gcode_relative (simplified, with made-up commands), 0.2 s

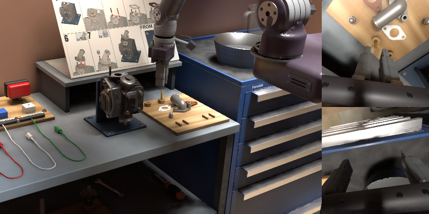R 314 -155 222, 0 0 -100, 0 100 0, 94. L 501 208 88, -1 1 -100, -58 81 1, 19. Base. Camera -792 1210 703, 72 -56 -40, -59 -80 6

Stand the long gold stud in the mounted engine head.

T2 G91 G1 X0.1 Y0.4 Z-8.9
